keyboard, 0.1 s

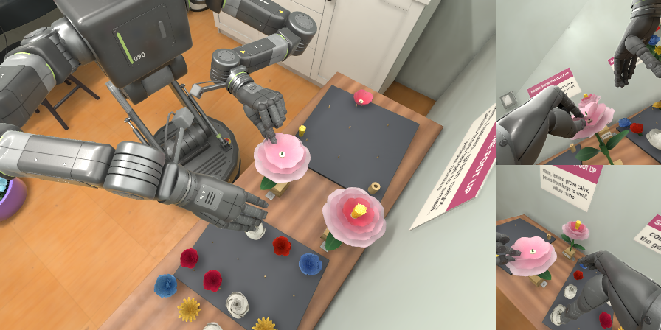R -47 523 198, 15 94 31, 90 0 -43, 96, tips 15 -12 123, 21 106 124, 4 106 125, -13 107 122, -28 104 102. L 33 537 344, 39 63 -67, -48 76 44, 0, tips 15 -37 125, 17 -50 125, 7 -44 68, -10 -41 60, -22 -41 55. Base. Camera 747, -4 89 46, 100 5 0

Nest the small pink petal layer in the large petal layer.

L> f1 s1 i1 e1
